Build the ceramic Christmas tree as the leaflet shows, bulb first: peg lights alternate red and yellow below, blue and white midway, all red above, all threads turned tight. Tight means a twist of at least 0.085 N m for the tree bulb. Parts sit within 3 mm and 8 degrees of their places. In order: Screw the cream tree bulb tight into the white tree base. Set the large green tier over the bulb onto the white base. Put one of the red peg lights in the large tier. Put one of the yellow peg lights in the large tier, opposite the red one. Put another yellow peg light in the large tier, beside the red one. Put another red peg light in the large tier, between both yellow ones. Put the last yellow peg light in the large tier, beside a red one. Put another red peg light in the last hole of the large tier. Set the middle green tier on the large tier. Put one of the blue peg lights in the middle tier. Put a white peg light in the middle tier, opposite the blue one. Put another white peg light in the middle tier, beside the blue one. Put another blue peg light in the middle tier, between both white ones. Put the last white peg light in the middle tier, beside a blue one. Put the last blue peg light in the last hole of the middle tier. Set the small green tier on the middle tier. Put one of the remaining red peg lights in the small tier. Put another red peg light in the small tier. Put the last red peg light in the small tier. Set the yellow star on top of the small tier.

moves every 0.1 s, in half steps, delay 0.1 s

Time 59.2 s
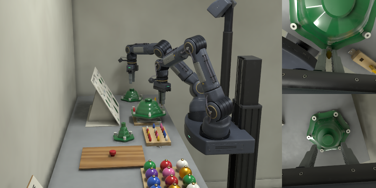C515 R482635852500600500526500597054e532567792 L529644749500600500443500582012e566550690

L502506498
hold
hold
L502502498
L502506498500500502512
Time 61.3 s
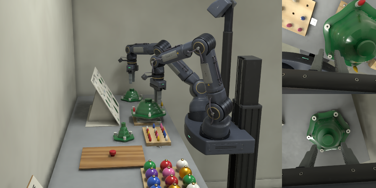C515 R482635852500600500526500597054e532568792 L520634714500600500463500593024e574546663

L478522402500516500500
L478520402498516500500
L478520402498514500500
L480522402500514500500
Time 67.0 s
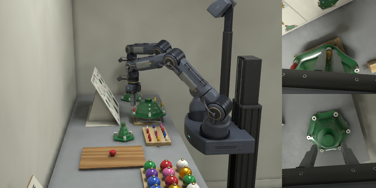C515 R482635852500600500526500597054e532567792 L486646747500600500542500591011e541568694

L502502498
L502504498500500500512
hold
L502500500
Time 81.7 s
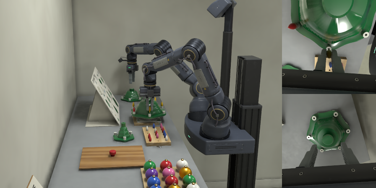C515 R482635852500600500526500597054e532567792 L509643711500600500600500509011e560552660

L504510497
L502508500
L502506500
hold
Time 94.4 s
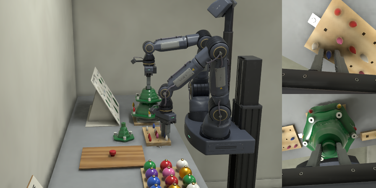C515 R508618736500600500502500600033e586548742 L527660656500600500443500582024e584548646

R502506502
hold
hold
R502502502500500500515 L502498502500500500484
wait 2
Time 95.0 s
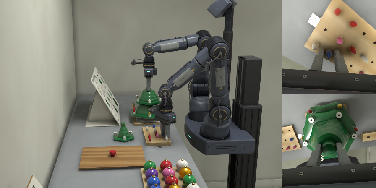C515 R508619736500600500502500600033e586548742 L528660657500600500443500582024e584548646

hold
hold
hold
R502490502 L500490502
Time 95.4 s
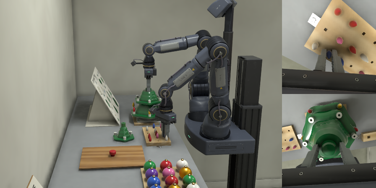C515 R508620736500600500502500600048e586549742 L527660657500600500443500582012e584548646

R502474502 L500474502
R499460506500494502494e505498507 L496456513
R491456520501482506500 L486442535
R483464533500472510500 L475440555
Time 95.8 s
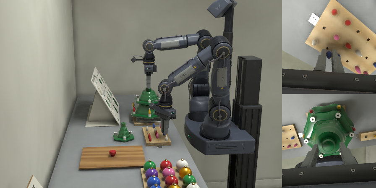C515 R507612738498600500496500600048e587548744 L526651660500600500443500582012e589547646

R475480545498470512500 L466448573
R472494551498470512500 L463456581
R472502553498468511500 L461460584
R472504551496468511500 L461462582
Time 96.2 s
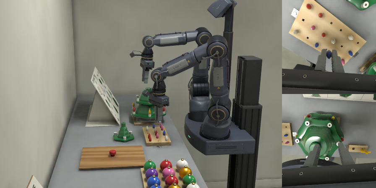C515 R501610748489599497472500596042e585544755 L518641677500600500443500582012e582547650

R472504553496466511500 L459462584
R474504553496466511500e489494553 L460460586
R474504551496468511500e486496549 L461460584
R474504549494470511500e484498551 L463462581
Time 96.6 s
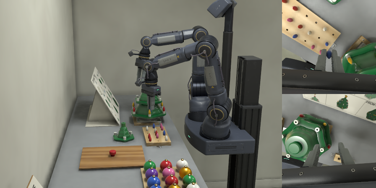C515 R495611760483598490449500586042e582543768 L508632695500600500443500582012e572548658

R472506549494468511500 L461462582
R474506549493468509500 L461462582
R474504549491468510500 L461462582
R474502549491468510500 L463466579
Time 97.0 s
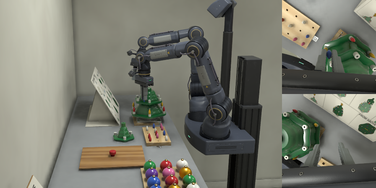C515 R488613771480596479429500571042e578543778 L500624714500600500443500582012e562550669

R476504549491468508500 L466472573
R475504547491468508500 L471486558
R477504544491470508500 L485510531
R482502538491474506500 L496520511
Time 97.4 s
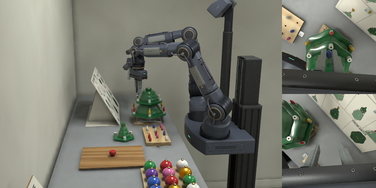C515 R483614782481593468414500552042e569545782 L493621726500600500443500582012e555554678

R487502529493480505500 L500512502
R493502517496486503500
hold
hold
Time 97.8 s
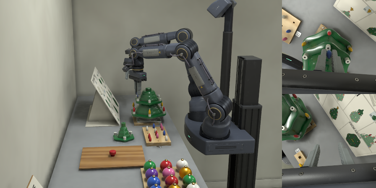C515 R480615786483591463409500542042e564547783 L493623727500600500443500582012e554554678

R502496498
hold
hold
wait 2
R503498495 L504500497
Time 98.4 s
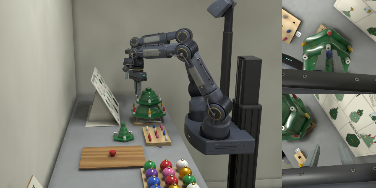C515 R480615786483591463409500542042e564547783 L493623727500600500443500582012e554554678

R503498493 L503500495
hold
hold
hold
L502506500
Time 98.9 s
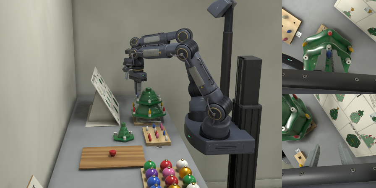C515 R480615785483591463409500542042e564547783 L493623726500600500443500582012e555554678

L502512500
L502512498
L502510498
L504510497
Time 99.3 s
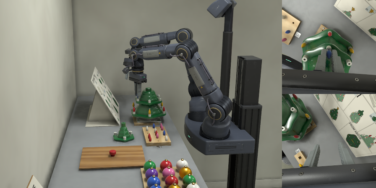C515 R480615785483591463409500542042e564547783 L493626726500600500443500582012e554555678

L504508499
L502504500
hold
hold
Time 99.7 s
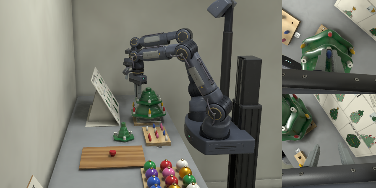C515 R480615785483591463409500542042e564547783 L493627726500600500443500582012e554555678

hold
L502502498
L502504498500500500512
hold
hold
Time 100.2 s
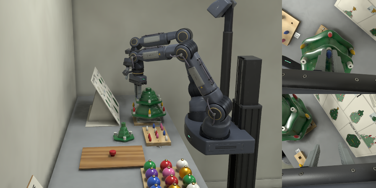C515 R480615785483591463409500542042e564547783 L493628726500600500443500582014e554555678

hold
hold
L502500500
L502496500
L504480499
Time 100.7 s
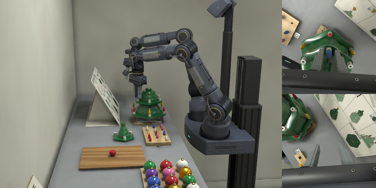C515 R480615785483591463409500542042e564547783 L493628726500600500443500582024e554555678

L504462497
L506450487
L509450470
L517478444
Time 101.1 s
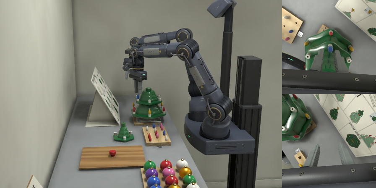C515 R480615785483591463409500542042e564547783 L494619723500600500443500582024e557553676

L524512423
L525538417
L524550415
L526556414
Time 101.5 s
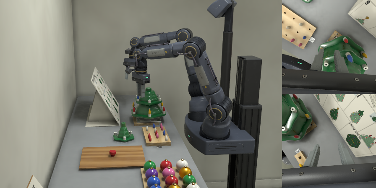C515 R480615785483591463409500542042e564547783 L499626706500600500443500582024e564550665

L525554417
L523558421
L524566423
L520572436
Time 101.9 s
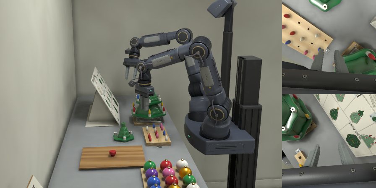C515 R480615785483591463409500542042e564547783 L503639689500600500443500582024e568549657

L516574451
L510566474
L504556489
L502546498
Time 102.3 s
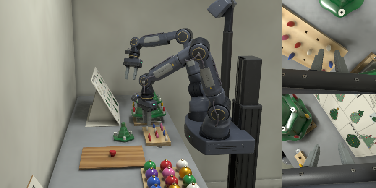C515 R480615785483591463409500542042e564547783 L505656681500600500443500582024e565551656

L502536500
L504520499
L502506500
hold
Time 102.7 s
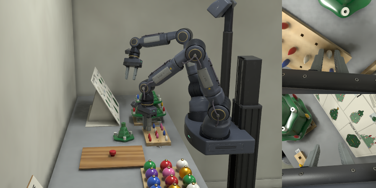C515 R480615785483591463409500542042e564547783 L505660682500600500443500582024e562552657

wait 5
L500498502500500500484
hold
L502498500
hold
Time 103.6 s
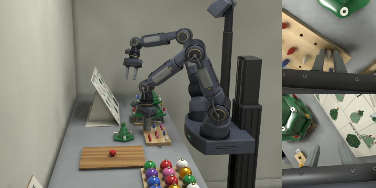C515 R480615785483591463409500542042e564547783 L505659682500600500443500582012e562552657

hold
L502500500
L502490500
L502474500
L503450504
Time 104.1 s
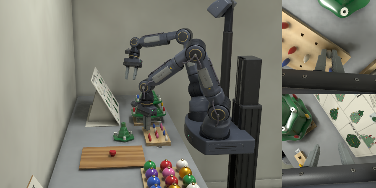C515 R480615785483591463409500542042e564547783 L505657682500600500443500582012e563552657

L504426510
L508414521
L512412535
L516420548
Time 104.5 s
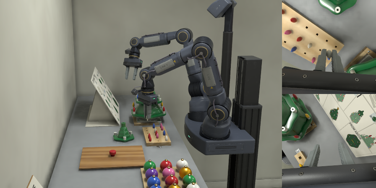C515 R481615785483591463409500542042e564547783 L507637688500600500443500582012e571548656

L518428562
L522440573
L524452581
L525464587
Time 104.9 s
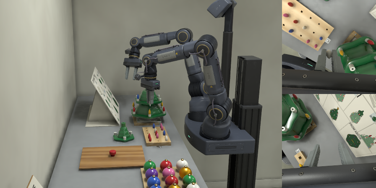C515 R480615785483591463409500542042e564547783 L511626702500600500443500582012e574547659

L528470593
L527476591
L528480593
L528482593
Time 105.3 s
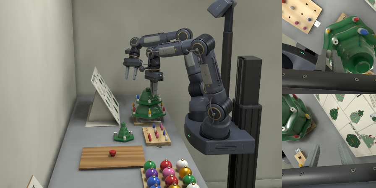C515 R480615785483591463409500542042e564547783 L517620722500600500443500582012e571547668

L528480595
L525488587
L526504583
L520518559
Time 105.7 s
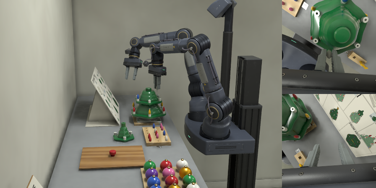C515 R480615785483591463409500542042e564547783 L523619744501600499443501582012e567548679

L511528531
L503524508
L502512500
hold
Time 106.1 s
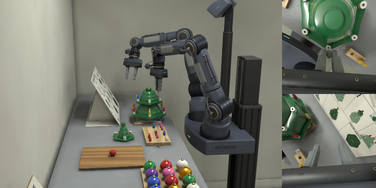C515 R480615785483591463409500542042e564547783 L523623746500600500443500582012e566549683

hold
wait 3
L503498495
hold
hold
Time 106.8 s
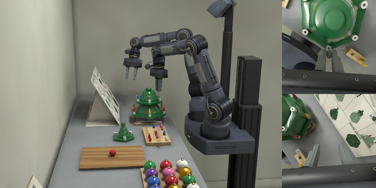C515 R480615785483591463409500542042e564547783 L524623746500600500443500582012e566549682

hold
L502506498
L500512498
L500512498
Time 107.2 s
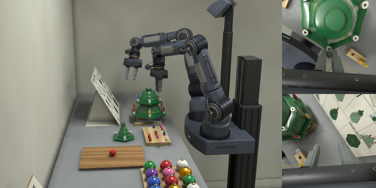C515 R480615785483591463409500542042e564547783 L523625746500600500443500582012e566549682

L502510498
L504510497
L504510499
L502506500
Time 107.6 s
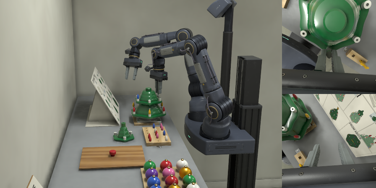C515 R480615785483591463409500542042e564547783 L523627746500600500443500582012e566549683

L502500498500500502500
L502498498
hold
hold
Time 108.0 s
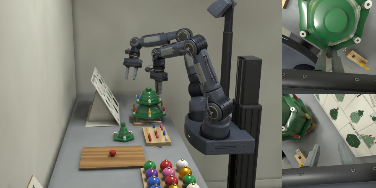C515 R480615785483591463409500542042e564547783 L523627746500600500443500582012e566549683

L502502500
L502504500500500500512
L502504498
hold
hold
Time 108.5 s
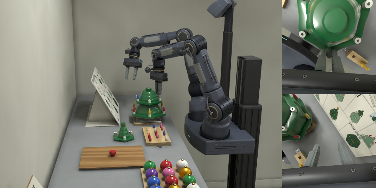C515 R480615785483591463409500542042e564547783 L523628746500600500443500582020e565549683

L504496497
L504480497
L502460498
L500440486500506500500
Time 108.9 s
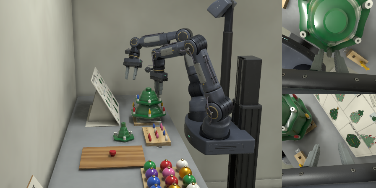C515 R480615785483591463409500542042e564547783 L523625746500600500443500582024e566549682

L501436467500510500500
L498458440500514500500
L494490414500516500500
L491518400500516500500
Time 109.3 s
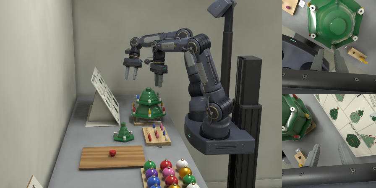C515 R480615786483591463409500542042e564547783 L522615736500600500450500587024e571547672

L493532400500516500500
L494538402500518500500
L494540406498518500500
L494544404498518500500
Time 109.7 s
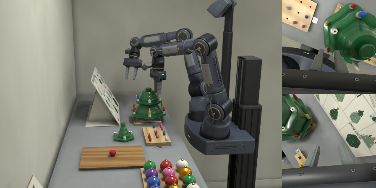C515 R480615785483591463409500542042e564547783 L520623715500600500462499592024e576546660

L492544406500516500500
L492542406500516500500
L494544404500518500500
L493546410500518500500
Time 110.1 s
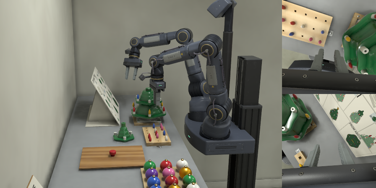C515 R480615785483591463409500542042e564547783 L518632694500600500474500597024e580547653

L493554412498516500500
L495564424498516500500
L496570442500516500500
L499564468500512502500
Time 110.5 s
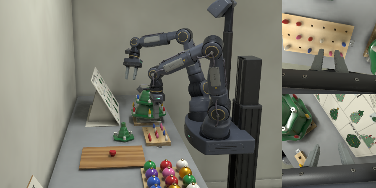C515 R480614785483591463409500542042e564547783 L516646676500600500487500599024e578548650

L502556488498506502500
L502546498498502500500
L502536500
L502520500
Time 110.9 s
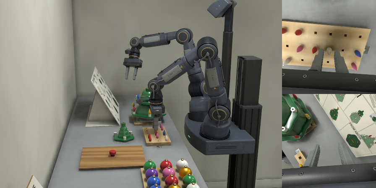C515 R480615785483591463409500542042e564547783 L516659673500600500491500600024e572550651

L502506500
hold
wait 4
L500498502
hold
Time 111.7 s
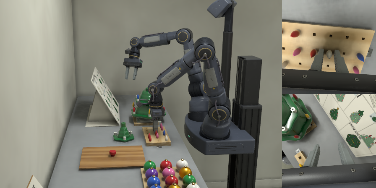C515 R480615785483591463409500542042e564547783 L516660673500600500491500600024e571550651

hold
hold
L502498500500500500484
hold
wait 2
